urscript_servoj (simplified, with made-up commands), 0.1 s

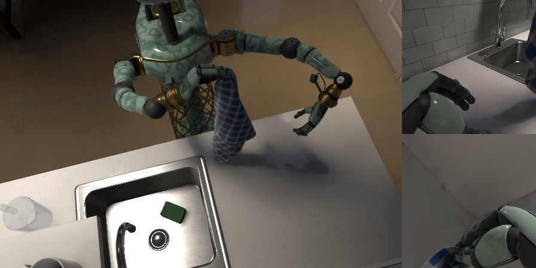R joints 122 5 100 42 21 -41 -73, 404 116 1486, 0 98 -18, 0 18 98, 0, tips 12 32 105, 18 42 105, 2 39 105. L joints 101 68 84 45 -38 -89 -27, 416 349 1097, -22 -61 -76, -94 34 0, 40, tips 13 -13 105, 18 -66 105, 4 -66 106. Torso joints 749. Camera 874 36 2182, -42 -1 -91, 21 97 -11
right: servoj([2.1234, 0.0914, 1.7375, 0.7260, 0.3586, -0.7197, -1.2736])
right: rq_move(255)
right: set_thumb([0.012, 0.032, 0.105])
right: set_index([0.018, 0.042, 0.105])
right: set_middle([0.002, 0.039, 0.105])
left: servoj([1.7652, 1.1819, 1.4635, 0.7780, -0.6623, -1.5452, -0.4786])
left: rq_move(128)
left: set_thumb([0.013, -0.013, 0.105])
left: set_index([0.018, -0.066, 0.105])
left: set_middle([0.004, -0.066, 0.106])
set_torso([0.749])

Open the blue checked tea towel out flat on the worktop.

right: servoj([2.1235, 0.0897, 1.7377, 0.7277, 0.3583, -0.7169, -1.2749])
right: rq_move(254)
right: set_thumb([0.016, 0.062, 0.090])
right: set_index([0.016, 0.024, 0.096])
right: set_middle([0.004, 0.032, 0.101])
left: servoj([1.7644, 1.1815, 1.4635, 0.7742, -0.6617, -1.5473, -0.4817])
left: rq_move(129)
